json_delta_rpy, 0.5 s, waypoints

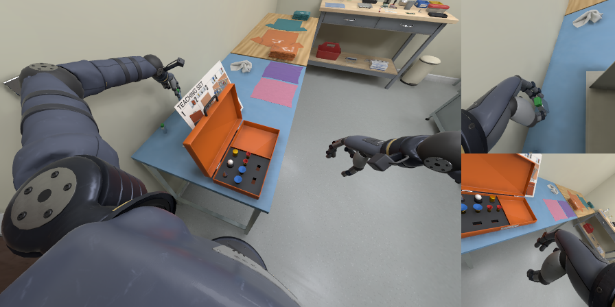R 503 -115 231, 0 1 -100, 71 70 0, 52, tips 15 13 124, 24 81 125, 6 80 126, -10 40 66, -22 39 59. L 579 645 173, 14 -11 -98, -68 -74 -1, 22, tips 14 -28 124, 24 -67 126, 6 -63 124, -10 -43 56, -22 -42 52. Base. Head 32 54. Camera 112 38 637, 50 30 -81, 52 -85 0

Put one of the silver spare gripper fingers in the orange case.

{"right": {"position": {"x": 0.2, "y": -0.1, "z": 0.0}, "thumb": {"thumb_x": 0.1, "thumb_y": -0.2, "thumb_z": 0.0}, "index": {"index_x": 0.0, "index_y": 0.2, "index_z": 0.0}, "middle": {"middle_x": 0.0, "middle_y": 0.1, "middle_z": 0.0}, "ring": {"ring_x": 0.0, "ring_y": 0.1, "ring_z": -0.4}, "little": {"little_x": 0.2, "little_y": 0.0, "little_z": 0.0}}, "left": {"position": {"x": -2.4, "y": -24.9, "z": 115.1}, "rotation": {"roll": -0.2, "pitch": 0.4, "yaw": -1.0}, "grip": 0.08, "thumb": {"thumb_x": 2.2, "thumb_y": -7.3, "thumb_z": -1.6}, "index": {"index_x": -2.1, "index_y": 6.8, "index_z": -2.0}, "middle": {"middle_x": 0.4, "middle_y": -1.2, "middle_z": 0.0}, "ring": {"ring_x": 0.3, "ring_y": 0.2, "ring_z": 0.2}, "little": {"little_x": 0.4, "little_y": 0.0, "little_z": 0.1}}, "head": {"pan": -0.2, "tilt": 0.0}}
